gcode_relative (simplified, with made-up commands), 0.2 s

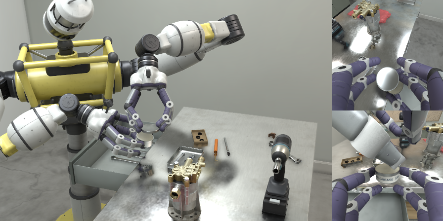R 584 267 207, 46 79 -40, 86 -51 -1, 65, tips 29 -45 235, 29 45 235, -29 30 231, -29 -29 231. L 629 302 307, 65 -11 -75, -17 -99 0, 47, tips 29 39 232, 29 -33 231, -29 -47 234, -29 48 234. Camera 2104 71 1045, -89 18 -41, 21 98 -3

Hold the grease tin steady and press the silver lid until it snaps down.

T1 G91 G1 X4.8 Y-3.7 Z-19.8 A-0.7 B0.4 C-0.7 S49.8
T2 G91 G1 X2.3 Y-2.6 Z-14.0 A0.0 B0.0 C0.9 S46.4
